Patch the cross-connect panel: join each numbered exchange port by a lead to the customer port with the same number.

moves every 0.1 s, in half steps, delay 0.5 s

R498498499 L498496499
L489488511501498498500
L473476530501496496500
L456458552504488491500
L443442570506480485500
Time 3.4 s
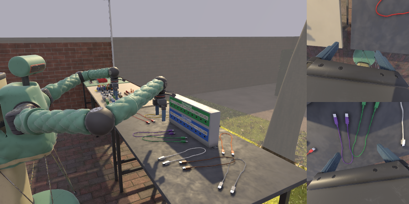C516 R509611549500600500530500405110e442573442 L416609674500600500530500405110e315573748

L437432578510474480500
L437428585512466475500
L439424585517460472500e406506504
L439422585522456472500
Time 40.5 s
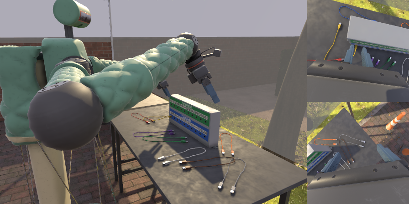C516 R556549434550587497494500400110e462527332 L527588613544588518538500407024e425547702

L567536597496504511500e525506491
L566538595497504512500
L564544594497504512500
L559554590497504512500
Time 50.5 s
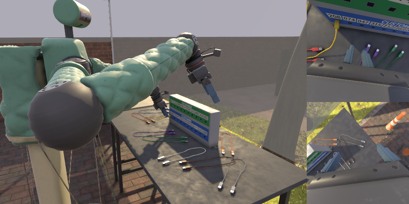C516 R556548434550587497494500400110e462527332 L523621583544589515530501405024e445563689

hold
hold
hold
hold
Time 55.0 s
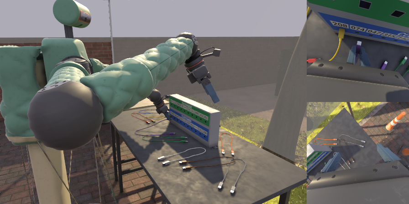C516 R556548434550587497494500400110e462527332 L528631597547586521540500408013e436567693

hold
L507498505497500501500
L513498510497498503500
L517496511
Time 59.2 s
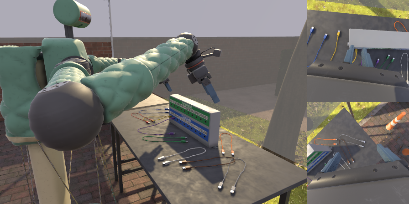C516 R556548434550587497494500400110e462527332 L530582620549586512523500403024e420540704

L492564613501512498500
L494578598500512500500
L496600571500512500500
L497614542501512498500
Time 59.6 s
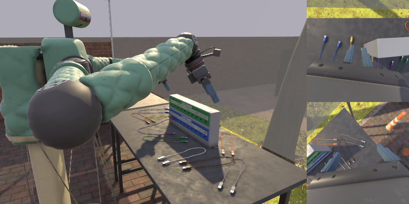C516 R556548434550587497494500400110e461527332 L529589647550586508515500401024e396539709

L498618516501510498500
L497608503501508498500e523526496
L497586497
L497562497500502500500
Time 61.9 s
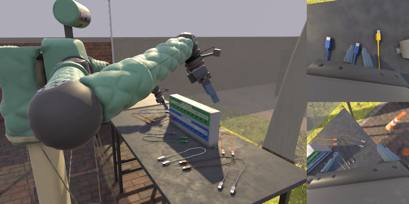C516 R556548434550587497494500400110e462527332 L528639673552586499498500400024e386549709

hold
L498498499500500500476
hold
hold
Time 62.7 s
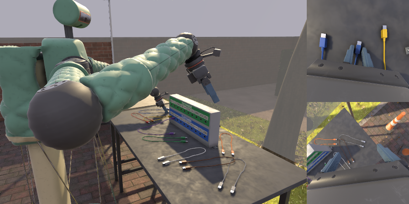C516 R556548434550587497494500400110e462527332 L528645673551586500498500400015e387551709

L489442472500496500500
L478426442500490500500
L470430413500486500500
L462442395500486500500
L461460386498486499500e527506498
L464470378498484499500e545514494
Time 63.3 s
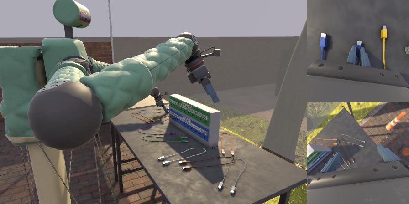C516 R556548434550587497494500400110e462527332 L528643672551586500499500400013e387550709

L471476377500484500500e564526491
L485482374500484500500e588536485
L500484373500484500500
L514482372500484500500
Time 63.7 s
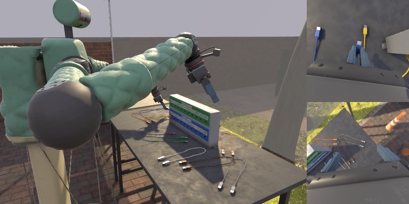C516 R556548434550587497494500400110e461527332 L522629656551586504508501400013e385549709

L524484374500484500500
L534486376500484500500
L538494382500484500500
L541522411500484500500
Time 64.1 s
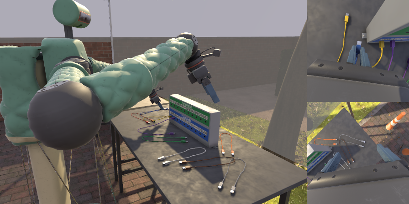C516 R556548434550587497494500400110e462527332 L516624630551586510519500402013e397553708

L544548442500484500500
L543554478501488498500
L536544506
L521524512
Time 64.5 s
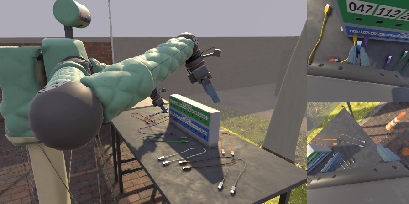C516 R556548434550587497494500400110e462527332 L522621602549586516531500405013e425564698

L506506507498500499500
L497498501
hold
hold
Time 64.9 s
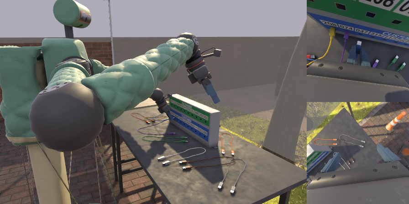C516 R556549434550587497494500400110e462527332 L531629589547586522542501409013e443574686

hold
hold
L497498503
hold
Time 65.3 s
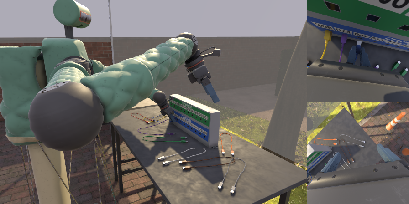C516 R556548434550587497494500400110e462527332 L534632590547586522542500409013e443575686

hold
hold
L507496505
L515496510499500502500
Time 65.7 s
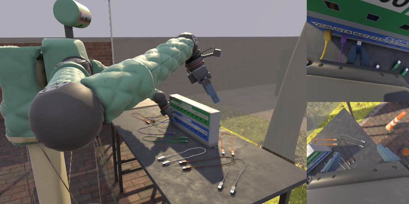C516 R556548434550587497494500400110e462527332 L534632590547586522542500409013e443575686

L517496511
L515498510
L513498510
L515498510
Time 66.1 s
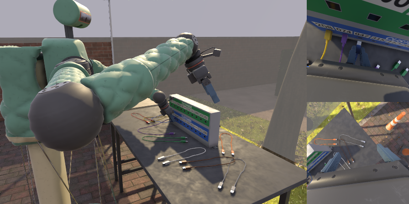C516 R556548434550587497494500400110e462527332 L534632590547586522542500409013e443575686

L519498512
L521498512
L515498510
hold
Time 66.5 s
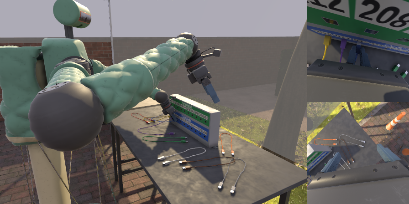C516 R556548434550587497494500400110e462527332 L538632592546586521542500409013e444574686

hold
L510498508
L506498507
L500498504
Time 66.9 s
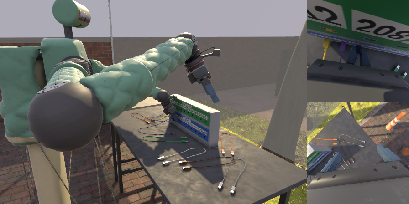C516 R556548434550587497494500400110e462527332 L539632593545587521542500409013e444574686

L497498503
hold
L497498501
hold
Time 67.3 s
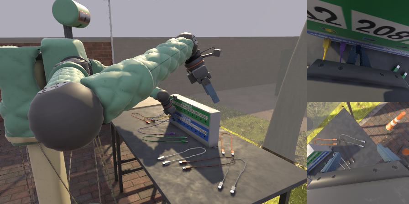C516 R556548434550587497494500400110e462527332 L539632593545587521542500409013e444574686

hold
L497498501500500500511
hold
hold
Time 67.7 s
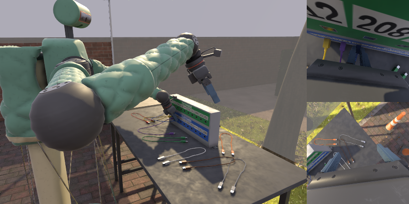C516 R556549434550587497494500400110e462527332 L539632593546586521542500409013e444574686

hold
hold
L497496501
hold
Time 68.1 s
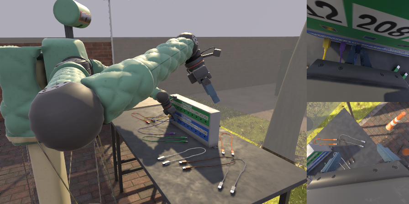C516 R556548434550587497494500400110e462527332 L539632593546586521542500409024e444574686

hold
L497498501
L496494500
L486470497
L479442494501496498500
L477412493501492498500
L483390495500488500500
L492374499500486500500
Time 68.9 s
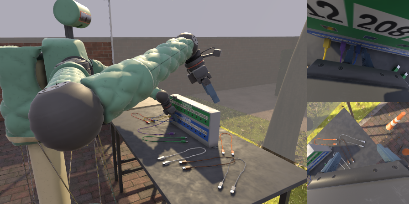C516 R556548434550587497494500400110e462527332 L539632593546586521542500409024e444574686

L494374504500484500500
L496372520500480500500
L493378540500478500500
L490404574500476500500
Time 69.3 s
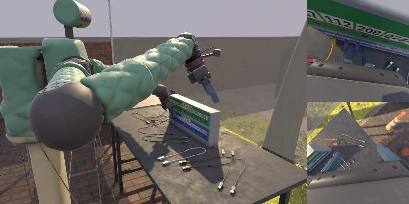C516 R556548434550587497494500400110e462527332 L535618591546586523545500411024e445570687

L489436605500474500500
L487468626500474500500
L486494630500478500500
L487514632502480501500
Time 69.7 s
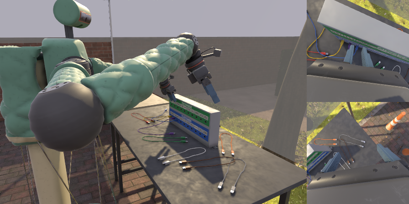C516 R556549434550587497494500400110e462527332 L535592594543586529556500417024e450559687

L489522631502482501500
L489524627500482500500
L489526627500482500500
L487528626501482498500
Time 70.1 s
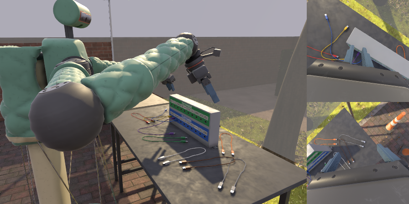C516 R556548434550587497494500400110e462527332 L532581616537586536570500429024e439551695

L486530628501482498500
L484536627500482500500
L487544622500482500500e453496510
L488558611500480500500
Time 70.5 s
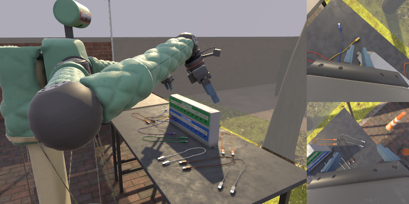C516 R556548434550587497494500400110e461527332 L531586643531586540579500439024e420549703

L489574599501478498500
L491596567501480498500
L493612540502482501500
L495610513502484501500
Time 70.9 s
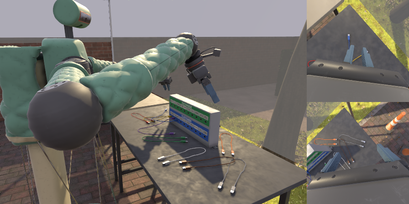C516 R556548434550587497494500400110e461527332 L528593670525586544587500450024e405548707

L496602500500486500500
L496582499501492498500
L496562499501496498500
L498532499
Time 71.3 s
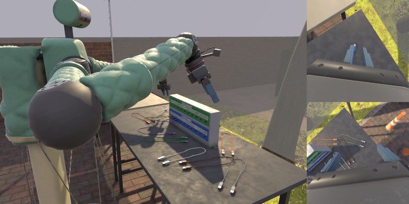C516 R556548434550587497494500400110e461527332 L526612688519586548593500464024e398550708

hold
hold
hold
hold
